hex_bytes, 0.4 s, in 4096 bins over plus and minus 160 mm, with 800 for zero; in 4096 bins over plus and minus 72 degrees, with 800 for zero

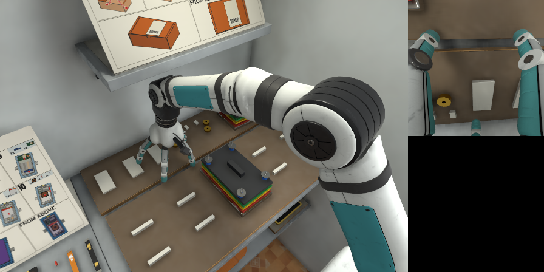R -128 603 521, -11 99 1, -95 -11 29, 158, tips 0 -90 147, 86 -28 147, 53 72 147, -53 73 147, -86 -28 146. Base. Camera 648, -1 70 71, 100 1 0

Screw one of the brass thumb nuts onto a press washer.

79D7C67C680F7CF7880C080087A8017AE82180A7CB7B58018337B8800861822801800800800
